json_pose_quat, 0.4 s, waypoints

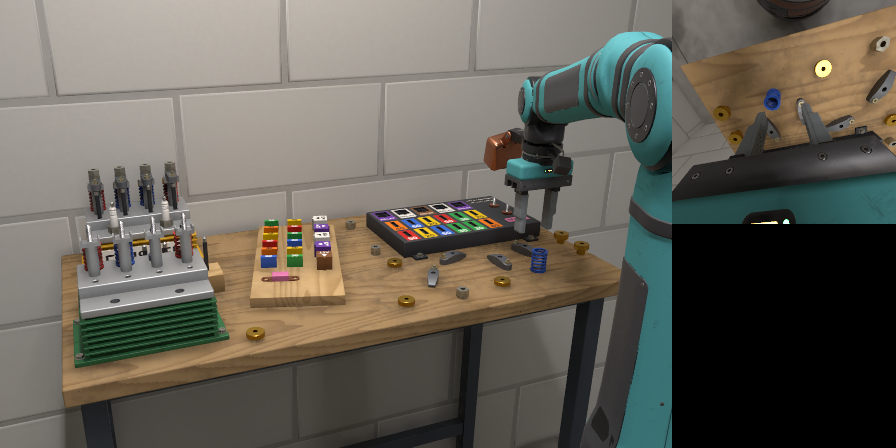R 497 -269 96, 0 1 -100, 15 99 1, 48. Base. Camera -335 613 531, 82 -46 -35, -49 -87 0
{"arm": {"position": [0.497, -0.269, 0.096], "rotation": [0.001, -0.077, -0.997, -0.006], "gripper": 0.048}, "base": [0.000, 0.000, 0.000]}

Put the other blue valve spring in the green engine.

{"arm": {"position": [0.493, -0.291, 0.070], "rotation": [0.002, -0.076, -0.997, 0.000]}}
